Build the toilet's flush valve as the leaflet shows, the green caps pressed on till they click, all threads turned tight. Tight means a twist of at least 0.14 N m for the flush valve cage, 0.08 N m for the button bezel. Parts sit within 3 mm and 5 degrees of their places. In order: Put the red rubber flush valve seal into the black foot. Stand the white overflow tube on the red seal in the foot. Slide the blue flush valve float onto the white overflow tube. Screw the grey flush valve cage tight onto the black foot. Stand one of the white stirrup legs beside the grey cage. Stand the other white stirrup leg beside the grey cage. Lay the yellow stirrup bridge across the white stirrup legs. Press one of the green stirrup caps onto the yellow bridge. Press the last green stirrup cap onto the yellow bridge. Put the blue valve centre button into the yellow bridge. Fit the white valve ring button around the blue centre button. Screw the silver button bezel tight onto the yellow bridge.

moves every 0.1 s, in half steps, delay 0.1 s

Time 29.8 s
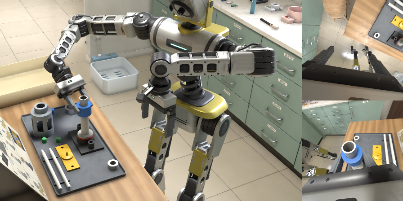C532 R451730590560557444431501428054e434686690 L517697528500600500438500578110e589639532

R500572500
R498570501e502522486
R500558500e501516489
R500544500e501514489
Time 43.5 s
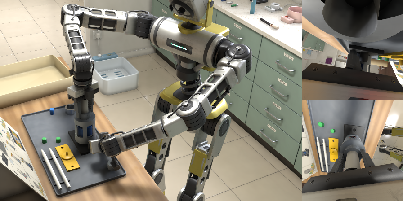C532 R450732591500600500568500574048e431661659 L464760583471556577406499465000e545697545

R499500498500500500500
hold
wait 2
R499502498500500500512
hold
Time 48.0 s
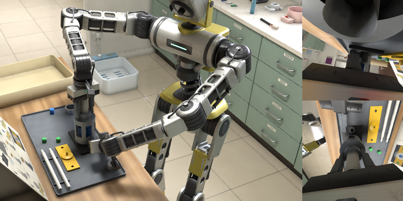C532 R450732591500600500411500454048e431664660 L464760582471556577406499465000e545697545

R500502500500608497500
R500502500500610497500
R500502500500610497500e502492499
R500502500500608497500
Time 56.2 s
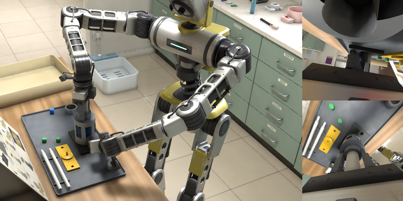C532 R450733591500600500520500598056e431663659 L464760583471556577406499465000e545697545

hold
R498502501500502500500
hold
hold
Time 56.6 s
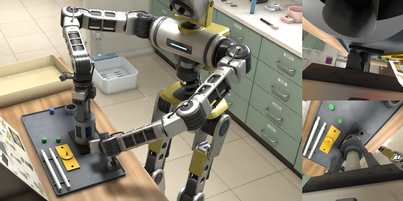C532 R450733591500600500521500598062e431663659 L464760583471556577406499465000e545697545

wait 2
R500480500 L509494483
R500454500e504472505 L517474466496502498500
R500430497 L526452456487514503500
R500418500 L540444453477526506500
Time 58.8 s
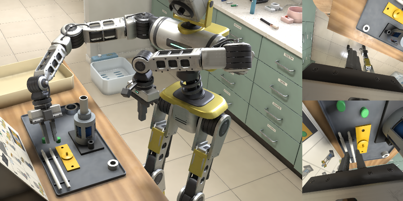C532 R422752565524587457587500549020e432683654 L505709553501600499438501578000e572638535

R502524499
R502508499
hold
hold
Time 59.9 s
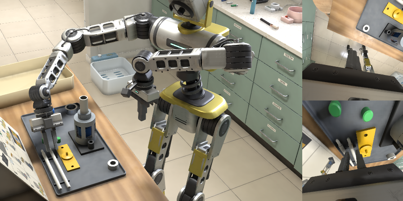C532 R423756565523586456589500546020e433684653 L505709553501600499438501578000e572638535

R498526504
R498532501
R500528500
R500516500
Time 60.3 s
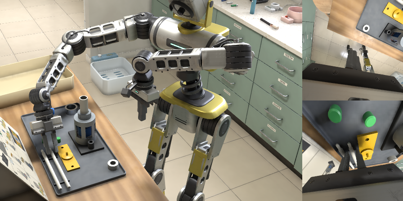C532 R422761565523586456589500546020e434688652 L505709553501600499438501578000e572638535

hold
hold
R500500500500500500480
hold
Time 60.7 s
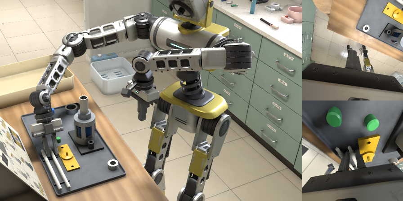C532 R422763565523586456589500546018e434688652 L505709553501600499438501578000e572638535

hold
hold
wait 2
R500478500499496506500
R499454498497488512500
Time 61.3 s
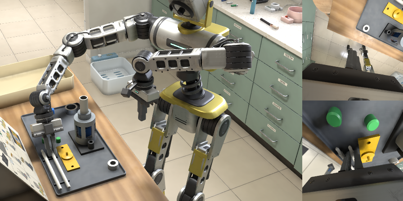C532 R422761565522587456588502547010e433687653 L505709553501600499438501578000e572638535

R499434496490472526500
R501422494485458540500
R503410495483448549500
R509404495481442553500e491446537
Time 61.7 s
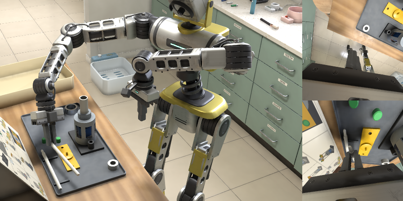C532 R423744564512587452566529569010e431677659 L505709553501600499438501578000e572638535

R516402495478438556500
R523402497479438557500
R531400501479440557500
R541398506479440557500
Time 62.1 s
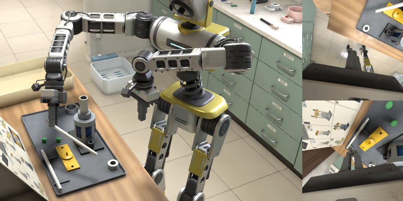C532 R427723564499581441510559580010e430668668 L505709553501600499438501578000e572638535

R554404513479438557500
R565412520481438556500
R568432525479440555500e507484551
R568454528478440556500e508492552
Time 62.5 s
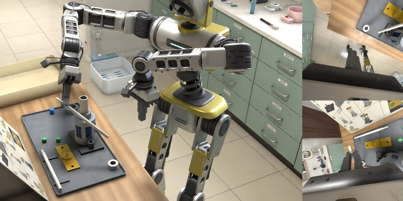C532 R441704568497569428449561561010e431663679 L505709553501600499438501578000e572638535

R562476530479438557500
R554492526481438556500
R543504522481438556500
R535510518479440555500
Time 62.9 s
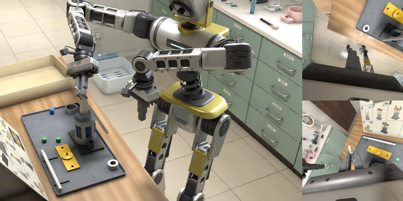C532 R453701574505557418408534518010e433666689 L505709553501600499438501578000e572638535

R527512515483446549500
R517512512485454542500
R509514505488468530500
R504516502494482518500
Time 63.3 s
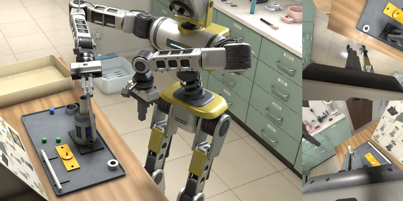C532 R457703576517551416402504483010e434668693 L505709553501600499438501578000e572638535

R501510502497492510500
hold
hold
R497506500
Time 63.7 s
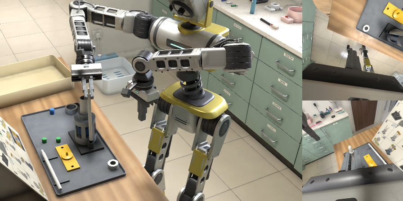C532 R457705577518551416402500479010e434668693 L505709553501600499438501578000e572638535

R497512500
R498516501
R498516501e500496497
R498518501
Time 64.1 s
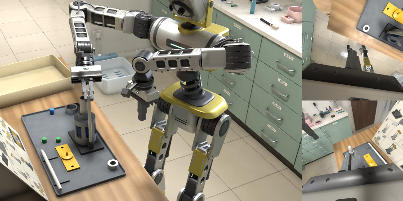C532 R457708577518551416402500479010e434669693 L505709553501600499438501578000e572638535

R499518498
R500518500
R500518500
R500518500
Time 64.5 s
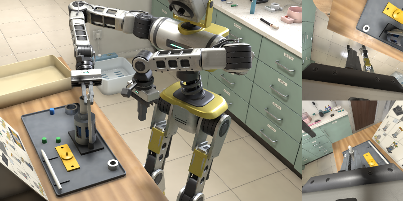C532 R457712577518551416402500479010e434669693 L505709553501600499438501578000e572638535

R500518500
hold
hold
R500500500
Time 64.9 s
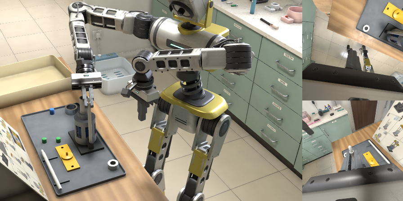C532 R457714577518551416402500479010e433670692 L505709553501600499438501578000e572638535

hold
R498500501500498500514
hold
hold
hold
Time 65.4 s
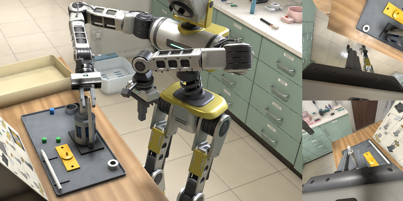C532 R456714577519551416402500478024e433670692 L505709553501600499438501578000e572638535

hold
hold
R495490517
R492480532
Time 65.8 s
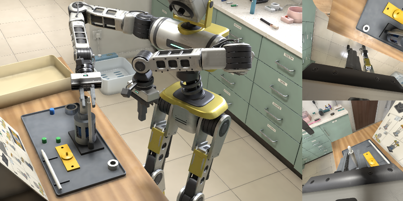C532 R456713578519551416402500479024e434670694 L505709553501600499438501578000e572638535

R492476535
R484480525503500500500
R464486503507498502500
R444492483511494504500
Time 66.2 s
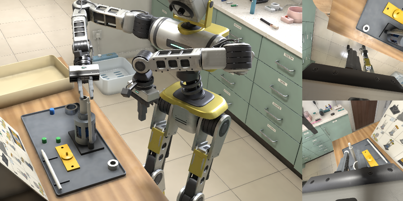C532 R452709583518553417402500478024e436670700 L505709553501600499438501578000e572638535

R423500467515492506500
R409510460519490508495
R410536454522488508500
R417562453523488507500
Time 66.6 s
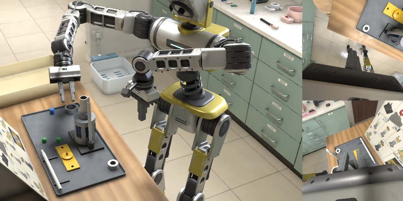C532 R433712575522565427405499470019e432668686 L505709553501600499438501578000e572638535

R434588458526488510500e486506402
R449608461527486512500
R456616464528486513500
R460616468527486512500
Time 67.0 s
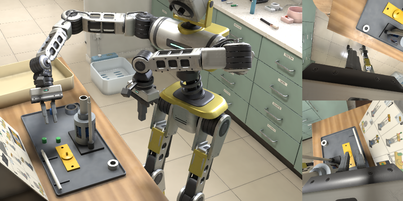C532 R421734566524579444408499460019e430673663 L505709553501600499438501578000e572638535

R465604479522490508500
R474590487515494506500
R485570494508498507500
R493548498
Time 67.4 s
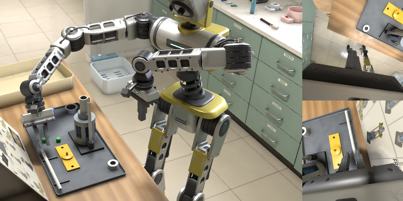C532 R416753562524586455411500454019e434682648 L505709553501600499438501578000e572638535

R496524501501500502500
R498508501
hold
hold
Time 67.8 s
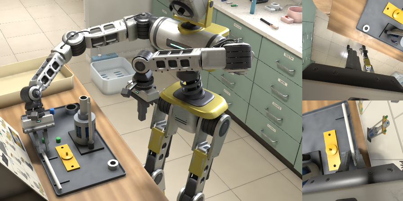C532 R416756562523587456411500454019e434684647 L505709553501600499438501578000e572638535

hold
R498512501
R498526501
R498532501
R498526501
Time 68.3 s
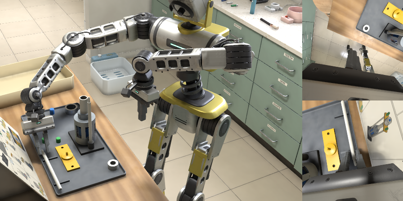C532 R415760563523587456411500454019e435687646 L505709553501600499438501578000e572638535

R500516500
hold
R500510500500500500481
hold
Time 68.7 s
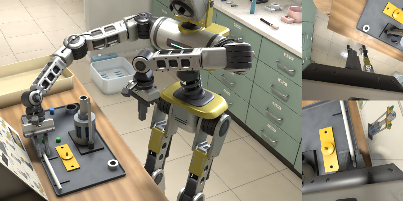C532 R415761563523586455411499454019e435687646 L505709553501600499438501578000e572638535

hold
hold
hold
hold
R505490503506504495500
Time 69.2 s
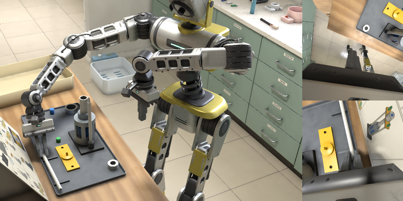C532 R415761563522586454411499455010e435687646 L505709553501600499438501578000e572638535

R507470509510510490500
R509440518518524481500
R515422532528538470500e487442516
R522410541534548463500e489432524
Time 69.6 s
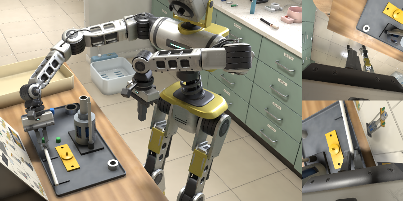C532 R417750567527588462406517472010e433679649 L505709553501600499438501578000e572638535

R527404550539554459500
R530400558541556458500
R532398559541556455500
R533398561541558455500
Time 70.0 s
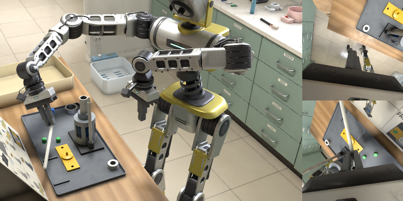C532 R423729578542587473414547521010e431666657 L505709553501600499438501578000e572638535

R534400562541558455500
R538402564541558455500
R538406564541558455500e503466562
R540422563541556455500e506476569
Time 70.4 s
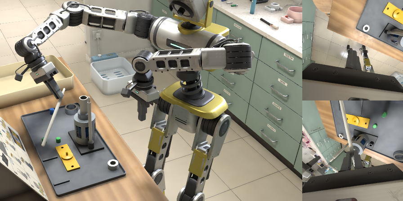C532 R431707592558578477453556568010e431658669 L505709553501600499438501578000e572638535

R540440557539556456500e506490569
R533466545541558455500e507502563
R528488532541558455500e507510553
R523502520539556456500e506516546
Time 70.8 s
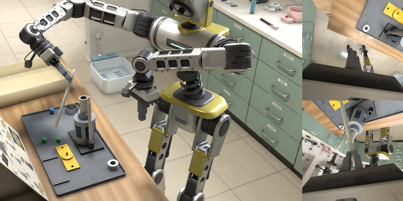C532 R439699602571564470505538592010e432658683 L505709553501600499438501578000e572638535

R520508512538556457500e507512541
R513514507534550463500e507516538
R509516505529542469500e505526532
R505522503521528478500
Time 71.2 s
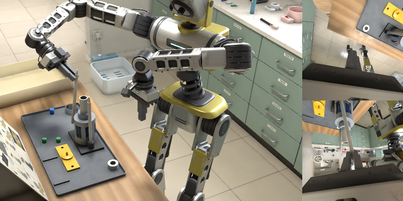C532 R442702604574553458546506588010e434662691 L505709553501600499438501578000e572638535

R501526502511516489500
R500516500503506495500
R500506500502502499500
hold
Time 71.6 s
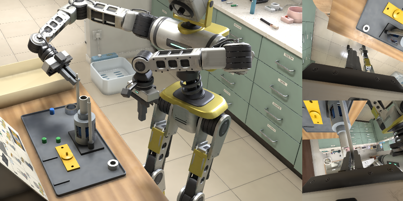C532 R442705605573551455553499585010e434664692 L505709553501600499438501578000e572638535

hold
R503500500500500503500
R507502502499500506500
hold
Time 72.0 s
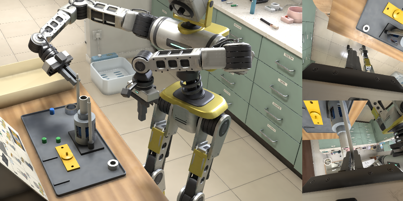C532 R443706605572552455553500585010e434664693 L505709553501600499438501578000e572638535

hold
hold
R498506501
R498512501
R498516501501500502500
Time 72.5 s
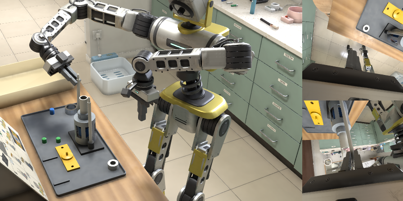C532 R443706605572553455553500585010e434664693 L505709553501600499438501578000e572638535

R500518500
R500526503
R500534503
R497542502
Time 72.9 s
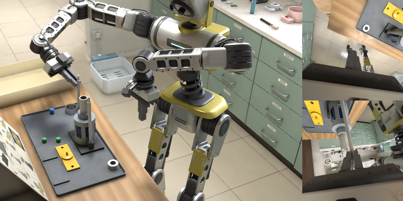C532 R443707605572551454553501585011e434664693 L505709553501600499438501578000e572638535

R497544502
R497540502
hold
hold
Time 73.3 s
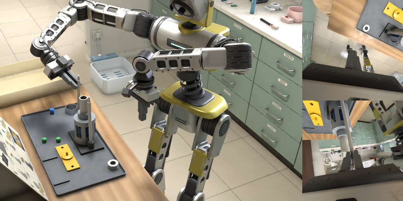C532 R443710605573551454553501585011e434665693 L505709553501600499438501578000e572638535

hold
R498504504
R498484504
R500472500
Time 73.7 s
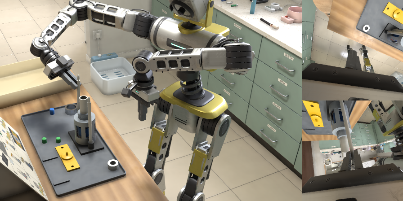C532 R443709605572553455553500585010e434665694 L505709553501600499438501578000e572638535

R502472499
R500484500
hold
hold
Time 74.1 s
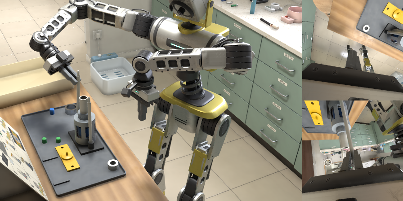C532 R443705605572554455553500585010e434664694 L505709553501600499438501578000e572638535

hold
R502502499498500497500
R500504497497500492500
hold
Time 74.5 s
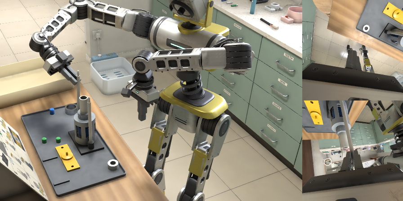C532 R443706605573551454553500585010e434664693 L505709553501600499438501578000e572638535

hold
hold
R500508500
R498514501
R498518501
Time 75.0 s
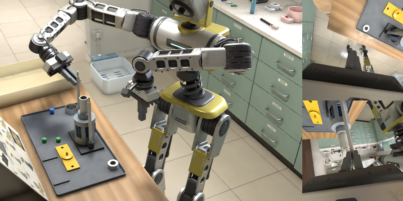C532 R443707605573550454553500585010e434665693 L505709553501600499438501578000e572638535

R497518500
R497520500
R498520501
R501522502
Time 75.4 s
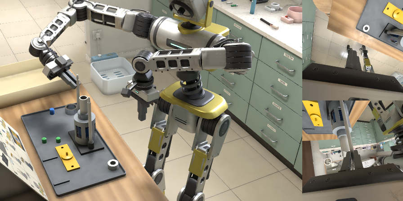C532 R442710605573550454553500585010e434666692 L505709553501600499438501578000e572638535

R501530502
R498540501
R497546502
hold
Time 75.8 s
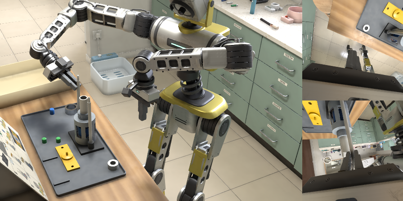C532 R443712604574548453553501585011e433667692 L505709553501600499438501578000e572638535

R498530504
hold
hold
R497504502
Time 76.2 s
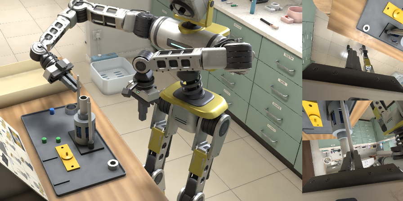C532 R443713604574548453553501585010e433667692 L505709553501600499438501578000e572638535

R497484502
R500474500
R502472499e502486503
hold
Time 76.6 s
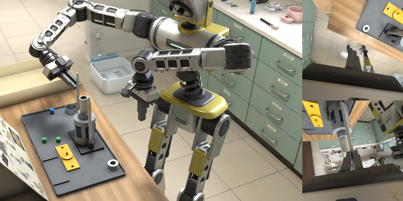C532 R443709605573551454553500585010e434665693 L505709553501600499438501578000e572638535

R500496500
hold
hold
R501502502499500498500
R501502502498500497500
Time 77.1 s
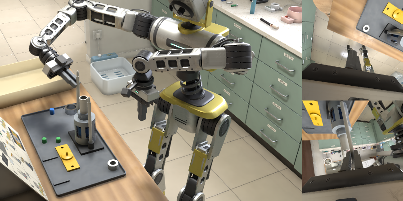C532 R443708605573550454553500585010e434665693 L505709553501600499438501578000e572638535

R501502502
hold
hold
hold
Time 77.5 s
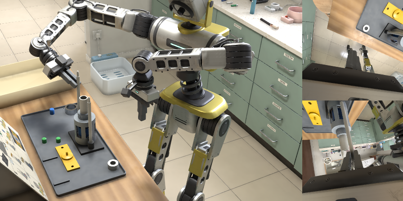C532 R443709605574549454553500585010e434665693 L505709553501600499438501578000e572638535

R502508499
R502514499
R500518500
R499518498
